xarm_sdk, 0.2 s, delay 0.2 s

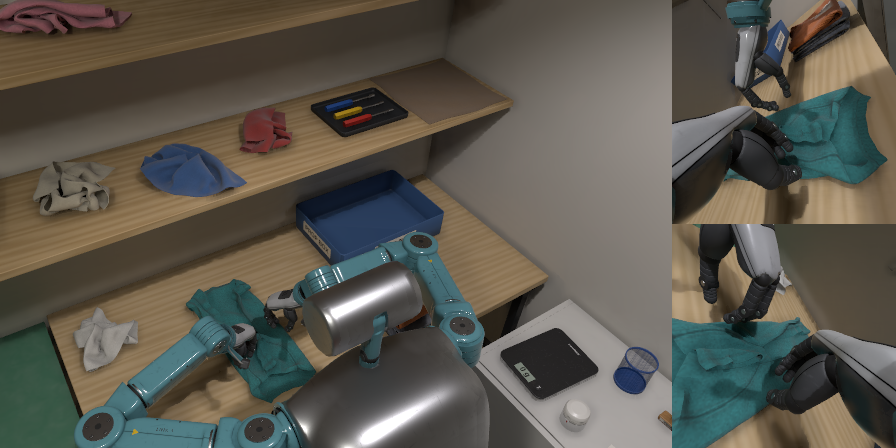R 481 -1 72, 2 0 -100, 82 57 1, 23, tips 15 28 124, 21 66 126, 4 66 125. L 434 127 73, 0 0 -100, -59 81 0, 22, tips 15 -28 125, 21 -65 126, 4 -66 126. Base. Camera -444 472 1311, 63 -43 -65, -53 -84 4
right.set_servo_cartesian([480.5, -1.4, 72.2, 179.3, 0.7, 124.6])
right.set_gripper_position(201)
right.move_thumb(14.8, 28.0, 124.4)
right.move_index(21.0, 65.6, 125.6)
right.move_middle(4.0, 65.7, 125.0)
left.set_servo_cartesian([434.0, 126.6, 72.5, -179.8, -0.2, -144.2])
left.set_gripper_position(197)
left.move_thumb(15.1, -28.0, 124.5)
left.move_index(21.0, -64.9, 125.6)
left.move_middle(4.2, -65.6, 125.7)
base.move(0.0, 0.0, 0.0)

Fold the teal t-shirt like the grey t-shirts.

right.set_servo_cartesian([445.5, -11.1, 72.5, 180.1, 0.1, 130.1])
right.set_gripper_position(202)
right.move_thumb(14.8, 27.8, 124.4)
right.move_index(21.0, 65.5, 125.8)
right.move_middle(4.0, 65.9, 125.1)
left.set_servo_cartesian([435.6, 126.4, 72.5, -179.8, -0.2, -141.9])
left.set_gripper_position(198)
left.move_thumb(15.5, -27.7, 124.9)
left.move_index(21.0, -65.1, 125.6)
left.move_middle(4.3, -65.8, 125.8)
